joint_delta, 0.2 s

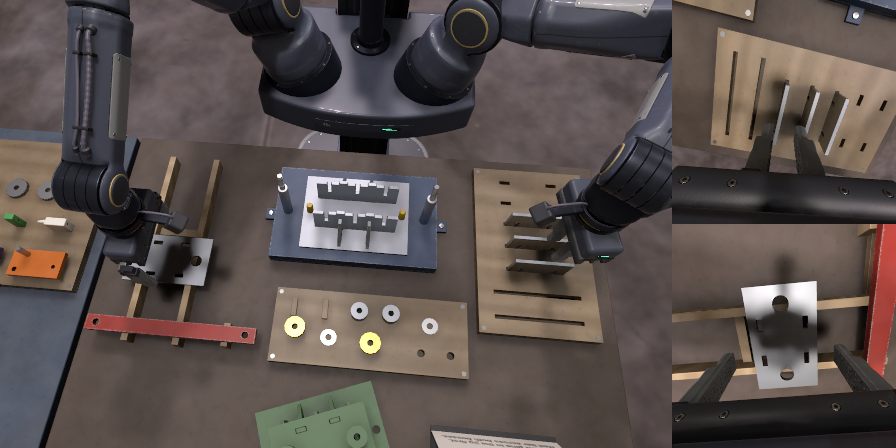R joints 7 34 -7 84 -18 59 -94, 517 -334 69, 0 0 -100, 100 0 0, 108. L joints 58 54 87 92 -71 97 -51, 471 328 118, 0 0 -100, -99 -14 0, 22. Torso joints 484. Base. Camera 765 11 801, -40 -5 -91, -10 100 -2

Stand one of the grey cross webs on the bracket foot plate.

L511527486509469479436500 B500500500
